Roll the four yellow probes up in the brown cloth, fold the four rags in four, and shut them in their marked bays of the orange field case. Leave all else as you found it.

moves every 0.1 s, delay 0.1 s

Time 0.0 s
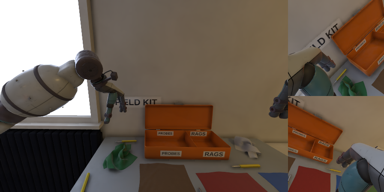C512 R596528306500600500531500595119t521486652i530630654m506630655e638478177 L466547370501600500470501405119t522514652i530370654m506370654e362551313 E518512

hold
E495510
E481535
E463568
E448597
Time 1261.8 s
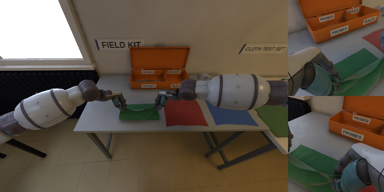C545 R521636358464589474478519596000t521552652i529567653m506564654e644548292 L464637358537589474479481404000t523446652i530429655m506435653e350587271 E500545

R501504516488500500500e485494517 L500504515488500500500m500501500
R500504515488500499500 L500505515489500500500t500494498
R500505515489501499500 L500505514489501500500
R500507514489501500500 L500507513488500500500
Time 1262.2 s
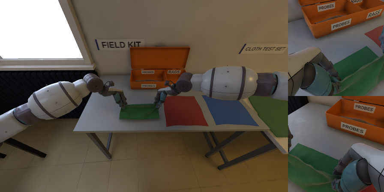C545 R521637364464583459478536591000t521552652i529567653m506564654e638546299 L464638364537584460479465409000t522447652i529429655m506435653e356588279 E500545

R501509513488500500500 L500507513488500501500i500507498
R501509512488500500500 L500508513489500501500
R500509513489500500500 L500509513489500501500t500492497i500508497m500501499
R500512513489500499500 L500511513488500500500t500493498i500507498
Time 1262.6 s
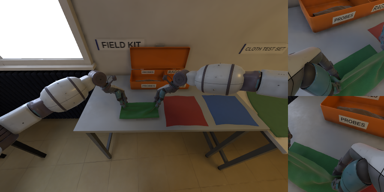C545 R521640368463575445478550584000t521552652i529567653m506564654e631549304 L464641368537576446479450416000t522447652i530429655m506435654e363589287 E500545

R500512513489500499500 L500511513489500500500t500492497i500508497e519501519
R500511513490500500500 L500512512491500500500t500493498i499507498
R501510510492500500500e484507511 L499509510493500501500
R500508507495500500500 L500507507495500501500
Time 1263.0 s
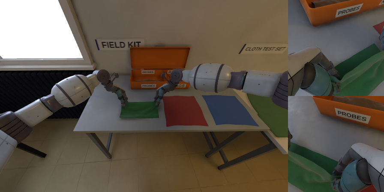C545 R521644373464566434478563575000t521552652i529567654m506564654e624554310 L464645373537566435479438425000t522447652i530430654m506435653e371590294 E500545

R500505505 L500504505497500500500
hold
R500501500500500499500
hold
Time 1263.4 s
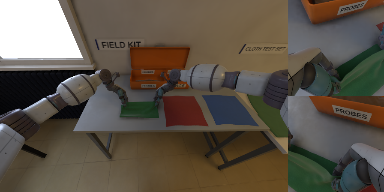C545 R521646375463563431478566572000t521552652i529567654m506564654e620556312 L464647375537562431479434428000t521447652i530430655m506434653e375591297 E500545

hold
R501500500
hold
hold
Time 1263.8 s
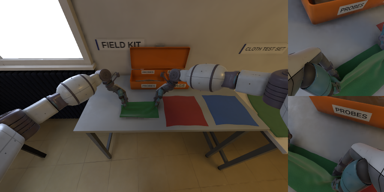C545 R521646375464563431479566572000t521552652i529567654m506564654e620556312 L464647375537563431479434428000t521447652i529430655m506434653e374591297 E500545

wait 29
R499500501 L499500499
R498500501 L497500498
R497501501 L496501498
R497501502 L497501498
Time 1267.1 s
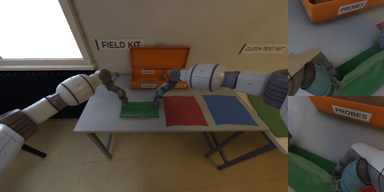C545 R521646375464563431479566572000t521552652i529567654m506564654e620556313 L463647375537563431479434428000t521447652i529430655m506434653e374591296 E500545

R497500502 L497500498
R497500502 L497500498
R497500501 L497500498
R497501501 L497501498
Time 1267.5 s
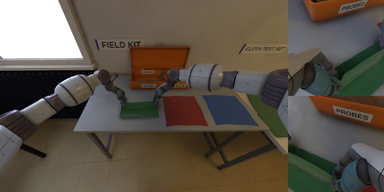C545 R520646376464563431479566572000t521552652i529567654m506564654e619556313 L462647374537563432479434428000t522447652i529430655m506434653e373591295 E500545

R498500501 L498500499
hold
hold
hold
hold
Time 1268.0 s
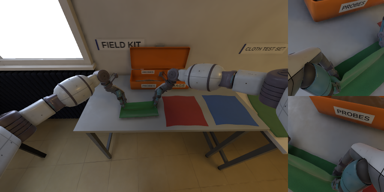C545 R519646376464563431479566572000t521552652i529567654m506564654e618556314 L461647373537563431479434428000t522447652i529430655m506434653e372591295 E500545

Rt503515494i500490496m501495497 Lt501495498i500506498m500501500
Rt501505498i500496499m500500499 L500499500t500501500i500503499m500498501
Rt500495501i500502501m500506500 Lt500507501i500500499m500495501
Rt500493502i500503501m500506501 Lt500507501i500499500m500495501
Rt501493502i500503501m500506501 Lt500507500
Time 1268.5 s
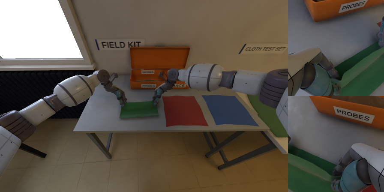C545 R519646376464563431479566572000t521550652i530569654m506568654e618556314 L461647373537563431479434428000t521451653i530430654m506431654e372591295 E500545

Rt500497500i500501500m500502500 Lt500503500m500499500
R499499500t500496500i500503500m500503500 Lt500504500i500497500m500497500
Ri500503500 Lt500502500
hold
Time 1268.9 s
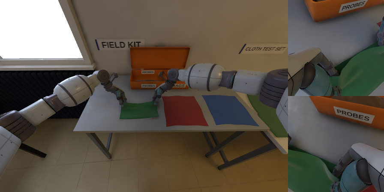C545 R519646376464563431479566572008t521544653i530572655m506572655e618556314 L461647373537563431479434428009t521457653i530428655m506428654e372591295 E500545

Rt501500500i500501500
Rt500497500i500503500m500503500 L500499500t500503500i500497500m500497500
hold
R500499500
Rt500500499i500499500m500500499
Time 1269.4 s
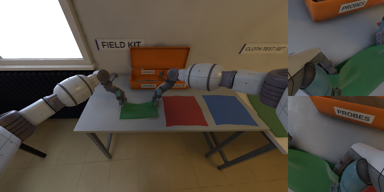C545 R519646376464563431479566572015t521540653i530576655m506576655e618556314 L461647373537563431479434428016t521460653i530424655m506424655e372591295 E500545

Rt500497500i500503500m500503500 Lt500503500i500497500m500497500
hold
L500499500
hold
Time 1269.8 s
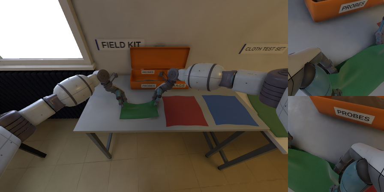C545 R519646376464563431479566572021t521537653i530579655m506579655e618556314 L461647373537563431479434428021t521463653i530421655m506421655e372591295 E500545

hold
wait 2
R501499501 L500500502
R501499503m500501500 L500500504
R501499507 L499499506
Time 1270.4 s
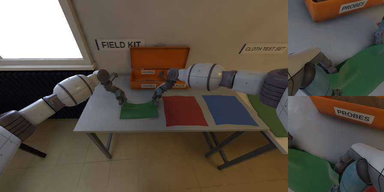C545 R519645377464563431479566572021t521537653i530579655m506579655e618556314 L461646374537563431479434428022t521463653i530421655m506421655e373591295 E500545

R500499509t500499500i500501500 L499499508t501501500i500499500m500499500
R501497511 L499498511
R502496512m500501500 L499497512t500501500m500499500
R502495513t500499500i500501500 L498495512t500501500m500499500
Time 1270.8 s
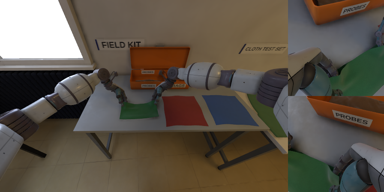C545 R519644380464563431479566572023t521536653i530580655m506580655e616557315 L461646377537562431479434428023t521464653i530420655m506420655e375590298 E500545

R502495512e493497505 L498494513t500502500i500499500m500499500
R501494512t501499500i500501500m500501500e493496505 L499494513t500501500
R502494513e493497505 L499495512t500501500i500499500m500499500
R502494513t500499500i500501500m500501500 L498495511i500499500m500499500
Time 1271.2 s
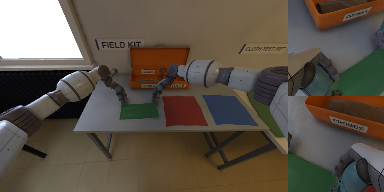C545 R520643385464563431479566572025t521536653i530581655m506581655e614556317 L460644382537563431479434428025t521465653i530419655m506419655e377589300 E500545

R502494512t500499500 L498493512t500502500i500499500m500498500
R502493511t500498500i500501500m500501500 L498492512i500499500m500499500
R502493511t500499500 L499493511i500499500m500499500
R502493510t500499500i500501500m500501500 L499494510
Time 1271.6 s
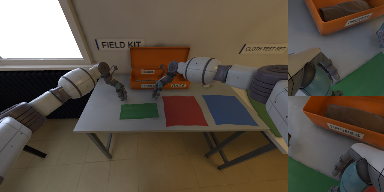C545 R521640390464563431478566572027t521534653i530582655m506582655e611555318 L460641387537563431479434428028t521467653i530418655m506418655e380588303 E500545

R501494509t500499500 L498495509
R501496507 L498496506
R501498504 L499497504
R500499502
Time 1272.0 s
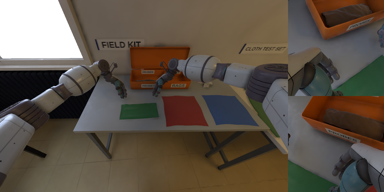C545 R521638393464563431479566572029t521533653i530582655m505583655e609555319 L459639390537563431479434428029t521467653i530417655m506417655e382586305 E500545

hold
hold
hold
R500500498i500501500m500501500 L501500498501502500500i500499500m500499500
R499499496502500499500t500499500 L501500497502504500500t500501500
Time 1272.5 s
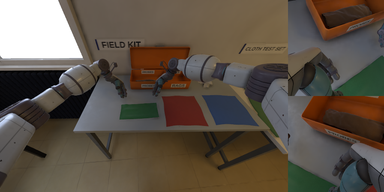C545 R521637394464563431479566572029t521533653i530583655m505583655e608555320 L459638391537563431479434428029t521467653i530417655m506417655e382586306 E500545

R498499494503500498500i500501500m500501500 L502500494504507500500i500499500e496497499
R497498492505500497500 L502499492506510500500t500502500i500499500m500499500
R497499490506500495500t500499500i500501500m500502500e508486497 L503499489507513499500i500499500
R497498489507499495500m500501500e509483497 L503498487508515499500t500502500i500498500m500498500
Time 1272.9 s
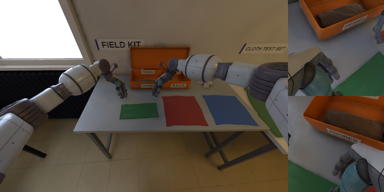C545 R521637392466566434480564574031t521532653i530584655m505584655e611553318 L459639388530566432472438427031t521468653i530416655m506416655e381585305 E500545

R496498488507499495500t500498500i500502500m500502500 L503498486508516499500
R497500487506499495500t500499500i500501500m500501500 L503499486508516499500m500498500
R496497489507500495500t500498500i500502500m500502500 L504498487508516499500t501501500i500499500
R496498489507500495500i500501500m501500500 L504499487508516499500t501502500i500499500
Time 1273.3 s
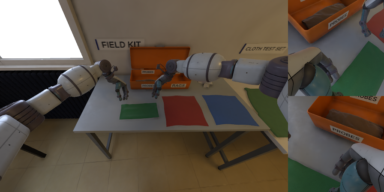C545 R520637387471575440484558580034t521531653i530585655m505586655e615547317 L460638383517574435455447428035t521470653i530414655m506414655e378586303 E500545

R496498488507499494500t501498500i500502500m500502500 L504499486508516499500i500499500
R496499487506499494500i500501500m500501500 L503499486508516499500t500502500i500498500m500499500
R495498488507499495500t500498500i500502500m500502500 L503498486508516499500
R496499487507499495500t500499500i500501500e501485499 L503499485508516499500m500498500
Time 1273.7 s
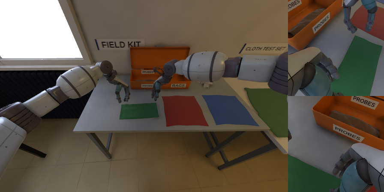C545 R518636383478582448488551585038t521529653i530587655m506587655e617541316 L461638378503581442439455434038t522471653i530413655m506413655e376586301 E500545

R496499487507499495500t500498500i500502500m500502500e501484499 L504499485508516499500i500499500
R496498487506500495500t500499500i500501500m500501500 L503499485508516499500t500502501i500499500m500498500
R496500487506500494500t500498500i500502500m500502500 L503500485508516499500e492498495
R496498488507499495500t500499500i500501500m500501500 L503499486508516499500t500502500i500499500
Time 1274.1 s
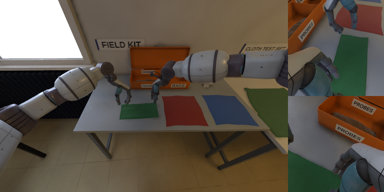C545 R517637378484589456491543590041t521528653i530589655m506589655e617536315 L462638372492588453425463445041t521473653i530411655m506411655e373586299 E500545

R496499488507499495500t500497500i500502500m500502500 L503498486508516499500i500499500m500499500
R496500487506499495500t500499500i500501500m500500499 L503500484508516499500
R495499487506499494500t500498500i500502500m500502500e494490503 L503499485508516499500t500501500i500499500m500499500
R495500487507499494500i500501500m500501500e494490503 L502499485508516499500i500498500
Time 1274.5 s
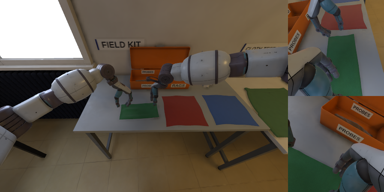C545 R516636374491593465493534594045t521526653i530591655m506591655e617532315 L463638367483593467413470460044t521474653i530410655m505410655e370586296 E500545

R496503488507499494500t500497500i500502500m500502500e494493503 L502499485508516499500t500501500m500499500
R496507488506500495500t500498500e495498503 L502500485508516499500t500501500
R497510491505500496500e494502504 L502500485508516499500t500502500i500499500m500498500
R498515494e495506504 L502502485508516499500t500501500
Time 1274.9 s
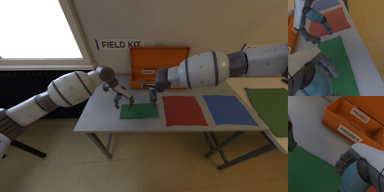C545 R515637369499597475495525597049t521523653i530593655m506592654e615529316 L464637362478596483406475478046t521475653i530408655m505409655e367586293 E500545

R499516498501500499500 L502509486507514499500t500502500i500499500
R500516499 L502516489506512500500
R500515500 L501523493503507500500
R500512500 L500523498
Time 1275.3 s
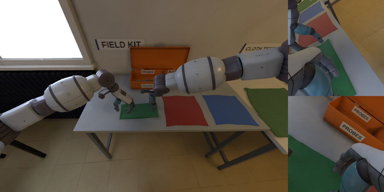C545 R514643368501597477495523597049t521523653i530593655m506593654e613532318 L464641356477597498403477495049t521477653i530407655m505407655e364587289 E500545

R500509500 L500519500
R500506500 L500512500
R500503500 L500506500
hold
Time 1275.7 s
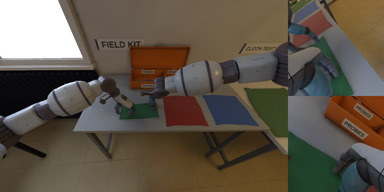C545 R514647368501597477495523597049t521523653i530593655m506593654e613535318 L464649356477597499403477497050t521477653i530407655m505407655e365590288 E500545

L500500500
hold
hold
R500501500 L500501500
R500502500 L500502500
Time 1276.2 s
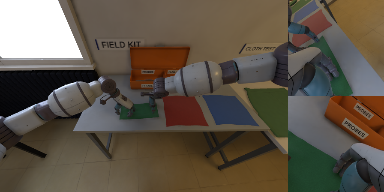C545 R514648368501597477495523597049t521523653i530593655m506593654e613535318 L464649356477597499403477496050t521477653i530407655m505407655e365590288 E500545

R500502500
R500502500 L500502500
R500502500 L500502500
R500503500
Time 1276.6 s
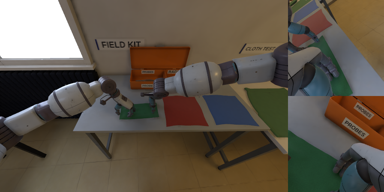C545 R514648368501597477495523597049t521523653i530593655m506593654e613536318 L464650356477597499403477496049t521477653i530408655m505407655e365590288 E500545

L500502500i500499500
R500503500 Lm500499500
Ri499500499 Li499498500
hold
Lm501498499
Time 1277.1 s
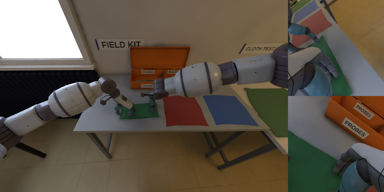C545 R514649368501597478495522597049t521523653i530592654m506592654e613536318 L464650356478597499403478496049t521477653i530408654m505407655e365591288 E500545

Ri500501500 Li500497500
Ri500501501
Rm500501501 Lm500500501
R501502500500499500500i500502501
R501502501500498500500 L501502499500499500500i501497501
R500502502499496500500 L502502497500497500500m499501500
R500502504499494499500m500502500 L503502494500494501500
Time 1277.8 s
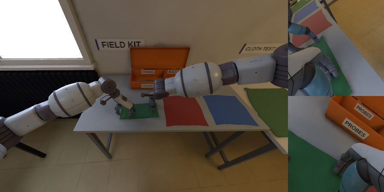C545 R514649368501598478494522597048t521523653i530592655m506592655e613536318 L464650356478597499403478496050t521477653i530407654m506407654e365591288 E500545

R500502506499492499500 L504503492500492501500
R500502507500491500500i501503500 L505503491500490501500
R500502509500489500500 L506503490500489500500
R500502509500488500500 L507502488500489500500
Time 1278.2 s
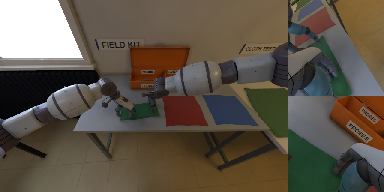C545 R514649371504597478483522596049t521523653i530592654m506593654e613536318 L466650353478597496404477484050t521477653i530408655m505407654e363592285 E500545

R499502509499488500500i500504500 L507502488500488501500
R499502508499489500500i500504501 L508503488500488501500i500496501
R499501508500488500500 L508503488500488501500
R498502507500488500500 L508503488500488500500
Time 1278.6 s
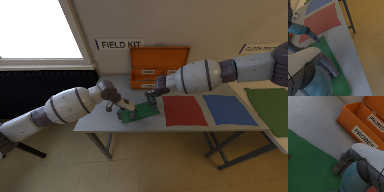C545 R514649374508597479467523592049t521523653i530592654m506593654e612535319 L470650348479597493408478468050t521477653i530407655m505407654e363593283 E500545

R498502508500488500500 L509503488500489500500
R497502507500488500500 L510503489500489501500
R497502507500489500500i500504500 L510502489500488501500i500497500
R496502506499489500500 L510503489499488501500
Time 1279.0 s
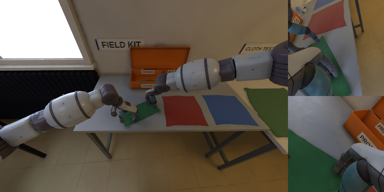C545 R513649376511597481454522586049t521523653i530593655m506593654e611535319 L473649344480598490413478455050t521477653i530407655m505407654e363595282 E500545

R496501506499488500500 L510503489499488501500
R495501505500488500500 L511502490500489501500
R495502504500488500500 L511502490500489501500i501497500
R494502504500488500500 L512502490500488500500
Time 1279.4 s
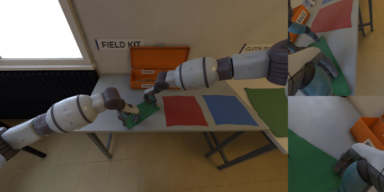C545 R512649378514597482441523577050t521523653i530594654m506593654e610535320 L477649339482597487422478441050t521477653i529407655m505407654e364598281 E500545

R494502504500488500500 L512502490500488500500
R494502503500489500500i500502501 L512502491500488501500
R494502502500489500500 L512502492500489501500
R494502502500488500500 L512502492500489501500i500499500
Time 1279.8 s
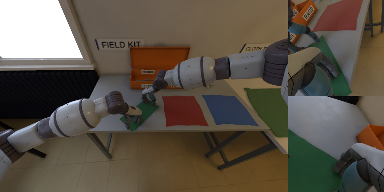C545 R509649379517597485429523566050t521523653i530594655m506594654e608536321 L482650335485598484433478429051t521477653i530406654m505407654e367602281 E500545

R493502502499488500500i500502500m500499500 L512502491500488501500
R493503501499488500500i500502500 L512502492499488501500
R492502500500488500500 L513502493499488500500i500499501
R492502499500488500500 L513502493500488500500
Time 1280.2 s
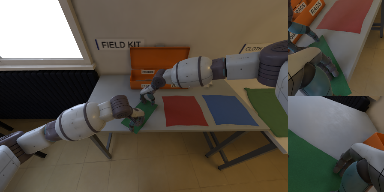C545 R507649380519597487419523554049t521523653i530593655m506593654e606538322 L487650332487597482446478419050t521477653i530406654m505407654e372607282 E500545

R492502499500488499500 L513502492500489501500
R493502499500489499500 L513502493500489501500i501499500
R492503499500489500500 L513502494500488501500
R492503498500488500500 L513502495500488501500
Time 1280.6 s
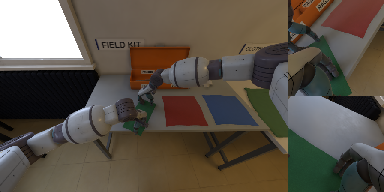C545 R504649380521597491411523540049t521523653i530593655m506593654e604541323 L493650329491598480459478411050t521477653i530407655m505407654e378612283 E500545

R492502497499488500500 L513502495499488501500
R492502496499488499500 L513502495499489501500
R491502496500488499500 L513502495500489500500
R491503495500488499500 L513502496500488500500
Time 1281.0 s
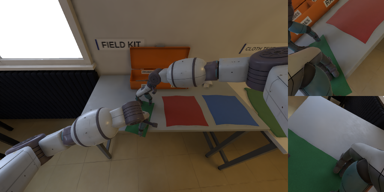C545 R500649378522597495405523522049t521523653i530593655m506593654e602545324 L498650327495597478477478405050t521477653i530407654m505407654e387619284 E500545

R492503495500489500500i501503500 L512502496500488501500i500498500
R493502495500490500500 L512502497500490501500
R495502497500491500500 L510502498500492501500
R496502498499494499500m500501500 L507502498499494500500i500498501
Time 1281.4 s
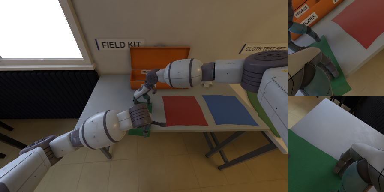C545 R497649377522597498403522509049t521523653i530593654m506593654e600547325 L503650326498598478490478403050t521477653i530407654m505407654e393622285 E500545

R497502498499496499500 L504502499499496501500
hold
Ri500502501
Li500498500
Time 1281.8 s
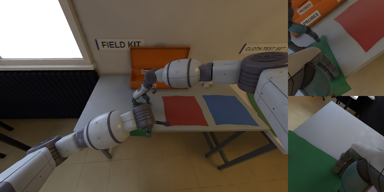C545 R496649376523597499403523503049t521523653i530593654m506593654e599548325 L505650325499598478497478403050t521477653i530407655m505407654e397624285 E500545

hold
hold
hold
hold
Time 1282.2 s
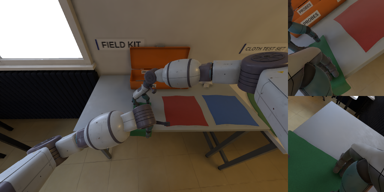C545 R496649376523597499403523503049t521523653i530593655m506593654e599548325 L505650325499598478497478403050t521477653i530407655m505407654e397624285 E500545

hold
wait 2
R501498500500501500500i499502500 L498499500500501500500t500499500i500500501
R503492499501502501500t500499500i499503500 L497495501500502500500t500498500i500501500m500502500
R506483497501504502500 L494489502502503499500t501497500i500502500m501501500
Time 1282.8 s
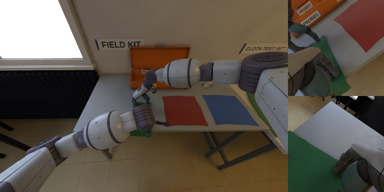C545 R496648376522597498403522504050t521523653i530594655m506593654e599548325 L505649325499598478496478402050t521477653i530407655m505407654e396624285 E500545

R510477494501507503500t500498500i500501500m500502500e520483491 L491485501505505499500t501491499i500507499m501503500
R517476488502512505500i501499500e532480484 L488488500508506498500t500499500i500501500m501500500
R522480482502515507500i501500500e541482478 L487494500511507497500t500495499i500504499m500502499
R525483479502517508500t501498500i500501500m500502500 L487499499512507497500t500502500i500499500m499501500
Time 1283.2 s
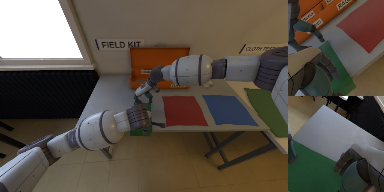C545 R501640373517599499403517517053t521521653i530595655m506595654e608542321 L501645326499599486488487402042t522472653i530411655m506409654e391621284 E500545

R526484479502517509500i500501500m500501500 L487499499513508497500
R525483480502517509500t500497500i500502500m500502500 L487499500513508497500t500500501i500501500m500499500
R524486478502517508500t500498500i500501500m500501500 L486500499512507497500t500495500i500504500m500501500
R519490474504516509500t500497500i500502500m500503500 L487499499512507497500t499500500i500501500m501500500e469487477
